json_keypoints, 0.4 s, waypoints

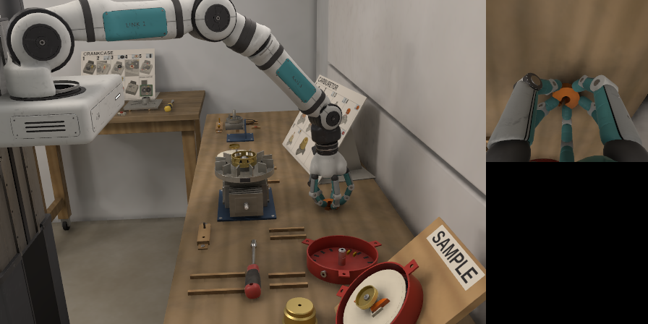R 690 278 859, 8 5 -100, 72 -70 3, 39, tips 0 -28 145, 25 -7 145, 17 23 146, -16 21 145, -21 -7 143. Base. Camera 440 -1007 1446, 1 94 -34, 100 -2 -4
{"arm": {"points": [680.0, 272.4, 978.0, 669.1, 298.6, 857.8, 711.2, 257.8, 859.3], "thumb": [0.0, -27.5, 145.4], "index": [25.1, -7.0, 145.1], "middle": [16.7, 23.0, 145.9], "ring": [-15.5, 20.9, 145.0], "little": [-21.2, -6.5, 142.9]}, "base": [0.0, 0.0, 0.000]}

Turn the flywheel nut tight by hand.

{"arm": {"points": [679.9, 272.3, 977.9, 666.4, 301.0, 857.6, 713.7, 255.2, 859.4], "thumb": [0.0, -31.9, 145.6], "index": [29.3, -8.5, 145.2], "middle": [18.7, 26.5, 146.2], "ring": [-18.4, 24.9, 145.2], "little": [-25.3, -7.5, 143.0]}, "base": [0.0, -0.1, 0.000]}
